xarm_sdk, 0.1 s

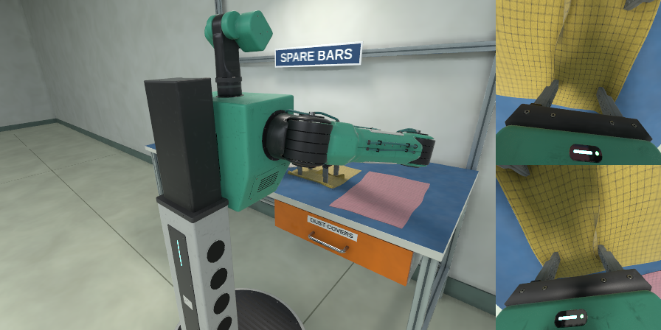R 585 -68 816, 4 0 -100, 100 -7 4, 76. L 591 72 815, 3 0 -100, -100 6 -3, 77. Base. Camera -492 -593 1332, 67 65 -36, 69 -73 -5
right.set_servo_cartesian([584.7, -68.0, 815.7, 177.9, 0.1, 86.0])
right.set_gripper_position(590)
left.set_servo_cartesian([591.4, 72.3, 815.3, -178.3, 0.1, -93.2])
left.set_gripper_position(593)
base.move(0.0, 0.0, 0.0)

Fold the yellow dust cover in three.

right.set_servo_cartesian([589.7, -69.0, 813.8, 177.4, -0.1, 86.1])
right.set_gripper_position(625)
left.set_servo_cartesian([596.6, 71.3, 813.4, -178.1, 0.2, -93.2])
left.set_gripper_position(628)
base.move(0.0, -0.1, 0.0)
